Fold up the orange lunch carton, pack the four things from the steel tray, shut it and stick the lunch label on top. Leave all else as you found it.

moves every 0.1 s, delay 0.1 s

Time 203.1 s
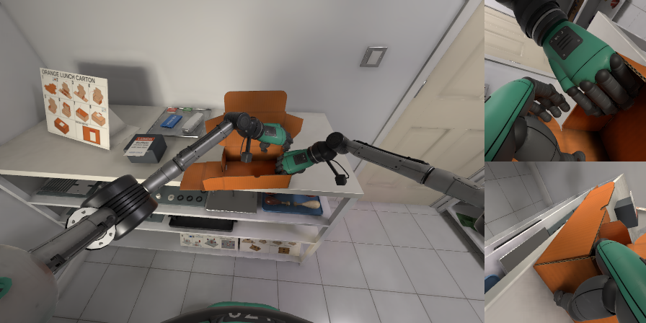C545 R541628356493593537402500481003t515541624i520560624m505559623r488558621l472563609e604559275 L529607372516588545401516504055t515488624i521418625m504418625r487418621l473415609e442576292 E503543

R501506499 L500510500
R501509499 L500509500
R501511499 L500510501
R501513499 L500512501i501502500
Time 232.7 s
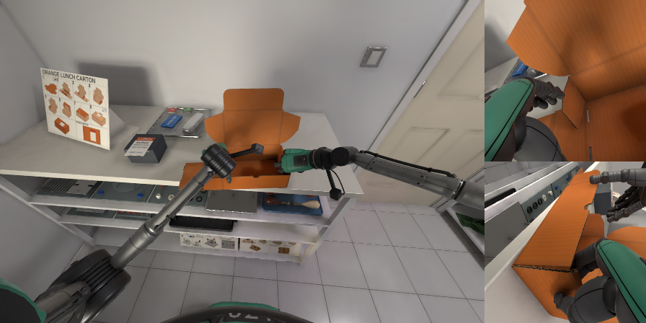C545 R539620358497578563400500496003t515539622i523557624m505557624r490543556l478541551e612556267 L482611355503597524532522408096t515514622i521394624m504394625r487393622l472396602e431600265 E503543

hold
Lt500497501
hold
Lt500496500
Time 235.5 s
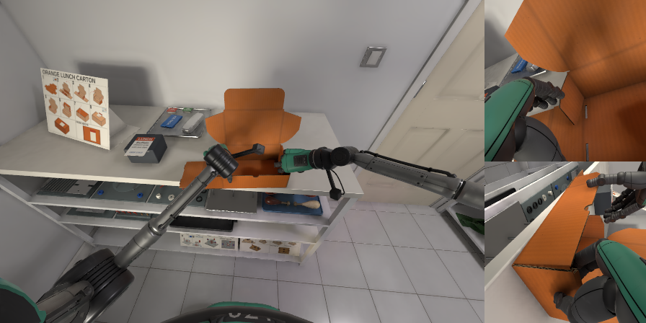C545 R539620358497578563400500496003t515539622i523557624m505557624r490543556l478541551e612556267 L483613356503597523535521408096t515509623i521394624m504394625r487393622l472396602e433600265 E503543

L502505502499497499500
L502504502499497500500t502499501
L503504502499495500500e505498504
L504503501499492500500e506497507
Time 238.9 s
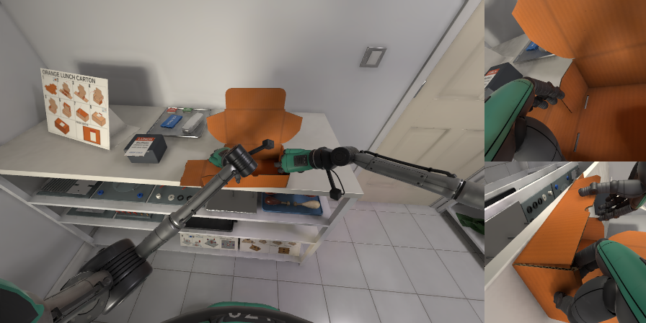C545 R539620358497578563400500496003t516539622i523557624m505556624r490543556l478541551e612556267 L486616355499598521555518419096t516509623i521394624m504394625r487393622l472396602e440598269 E503543

L501481496499503499500
L504483501498507499500t499501500
L507492507497509499500t498503500
L506498507498506499500t498504500
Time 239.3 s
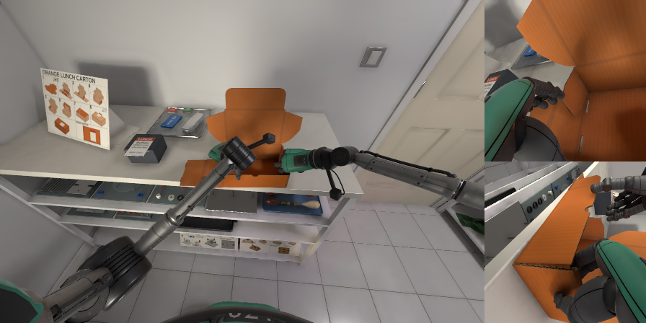C545 R539620358497578563400500496003t516539622i523557624m505556624r490543556l478541551e612556267 L488610355502598518548515414096t516510623i521394624m504394625r487393622l472396602e440597271 E503543

hold
hold
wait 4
Lt500502500i500498500m500499500
Lt500508496i500490495m500494497r500497498l500499499
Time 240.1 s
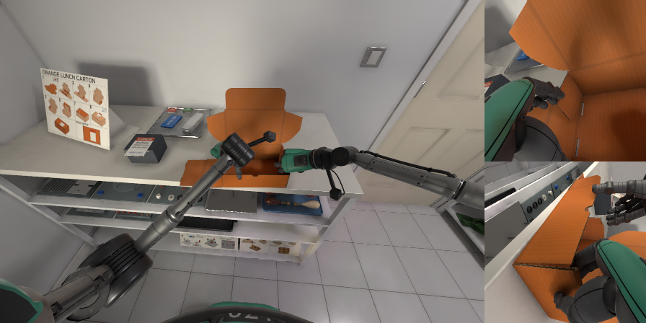C545 R539620358497578563400500496003t516539622i523557624m505556624r490543556l478541551e612556267 L489610355503598518547514413096t515513623i521393624m504394625r487393622l472396602e440597271 E503543

Lt499515492i500484491m500485492r500490494l499494496
Lt500519487i500480486m500483489r500486491l499488491
Lt500516487m500484487r500480485l499486488
Lt504510491i500490490m500489490r500486489l499486487
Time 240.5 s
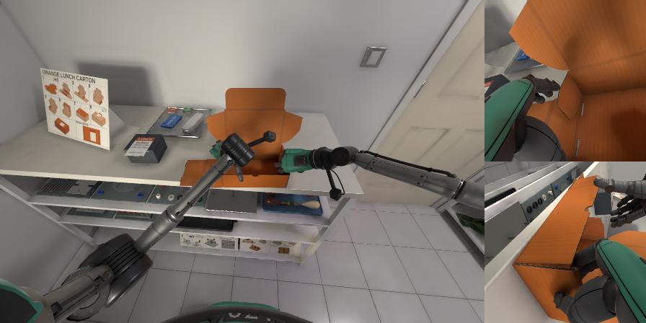C545 R539620358497578563400500496003t516539622i523557624m505556624r490543556l478541551e612556267 L489610355503598518547514413096t515532611i521374612m504376614r487378612l471385594e440597271 E503543

Lt500504495r500491492
Ll499494493
Lt498499501i500504503m500501501r500501501l500499500
L499501503499502500500t499494506i500507505m500507506r500508507l502505506e495497503
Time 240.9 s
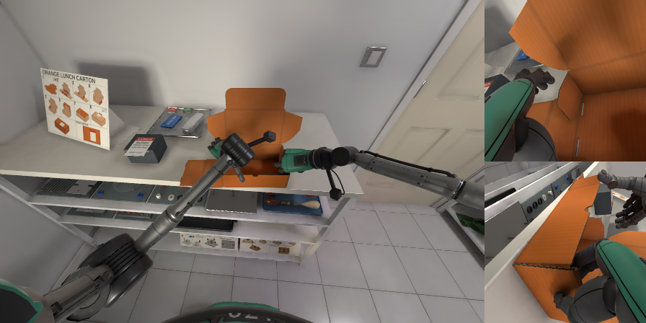C545 R539620358497578563400500496003t516539622i523557624m505556624r490543556l478541551e612556267 L489610355503598518547514413096t515536606i521371608m504370608r487370605l469375584e440597271 E503543

L497501505498505501500t500488510i500507506m500511510r500511509l502509510e490494507
L495500507497506502500i500506505m500507506r500505504l501505505e489494507
L495501506497506502500t500497502i500506504m500505504r500505504l501504503
L495500507498506501500t500502499i500505503
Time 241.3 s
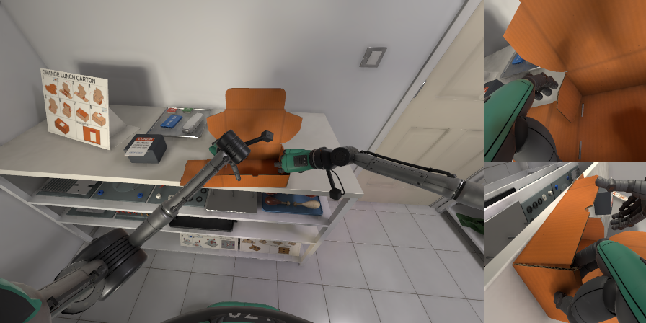C545 R539620358497578563400500496003t516539622i523557624m505556624r490543556l478541551e612556267 L487610357502599514540512409096t515525615i521379615m504380617r487379612l472385594e436595274 E503543

L496500506497507501500t500502499
L496500506497507501500t500499501m500501501
L496501507498506502500t500497501i500499500
L497503505499504501500t500495502i500503502m500503501
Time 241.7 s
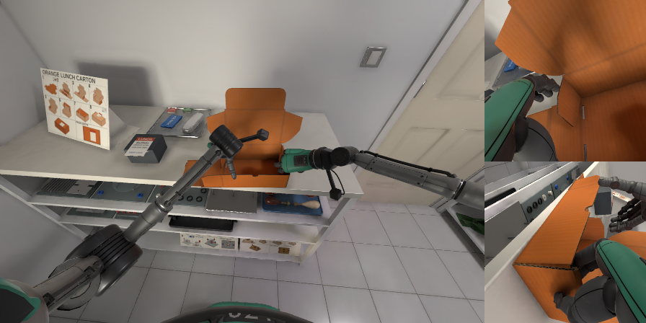C545 R539620358497578563400500496003t516539622i523557624m505556624r490543556l478541551e612556267 L485610359501599510530510405096t515526615i521382617m504381618r487381615l473387596e434594275 E503543

L499505503499502500500t500499500i501500500m500500499
L500507502m500500499
L500507502t500501500i500499499m500499500
L500507501
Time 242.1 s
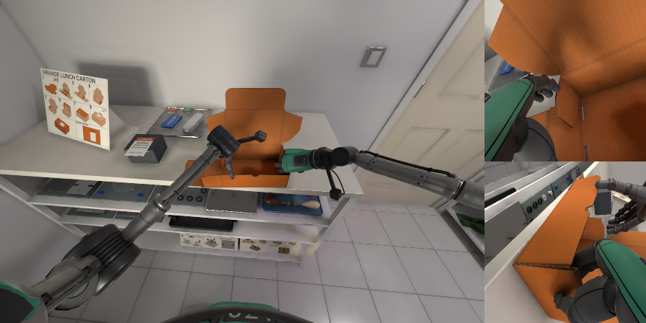C545 R539620358497578563400500496003t516539622i523557624m505556624r490543556l478541551e612556267 L485612360501600510529509405096t515524616i521382617m504382618r487381615l473387596e434594275 E503543

L500508500
L501507500
hold
hold
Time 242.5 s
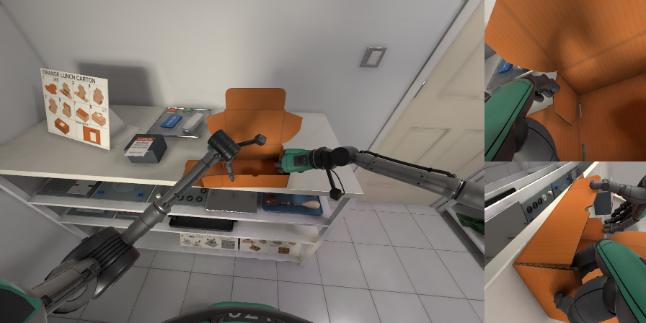C545 R539620358497578563400500496003t516539622i523557624m505556624r490543556l478541551e612556267 L485614360501599510529509405096t515524616i521382616m504381618r487381615l473387596e433594274 E503543

L502502502498498500500
L503502502497495500500
L504503502497494499500e507497506
L504504502497494499500e504495508
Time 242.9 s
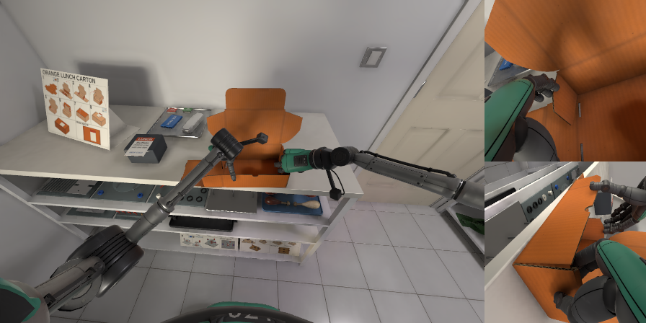C545 R539620358497578563400500496003t516539622i523557624m505557624r490543556l478541551e612556267 L486614360501600509533508406096t515524616i521381616m504381618r487381615l473387596e435594275 E503543

L504504502497492499500i501502502m500501500e504493509
L505505501497491499500i501503502e508495508
L505505502497491499500i500504503m500502500
L505506501496490499500t503500500i499505503
